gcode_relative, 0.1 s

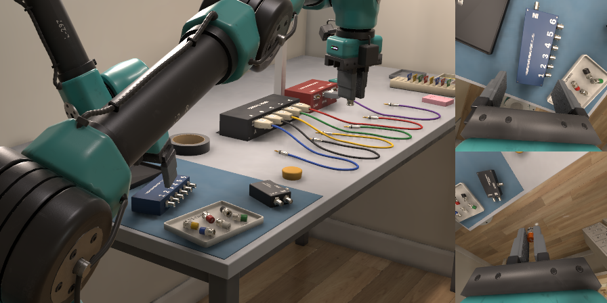R 851 -207 221, 0 0 -100, 91 -42 0, 12. L 600 83 78, 34 7 -94, 19 -98 0, 82. Camera -427 -697 563, 81 48 -33, 51 -86 1

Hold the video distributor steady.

T1 G91 G1 X0.0 Y0.0 Z0.0 A0.0 B0.0 C0.0 S0.5
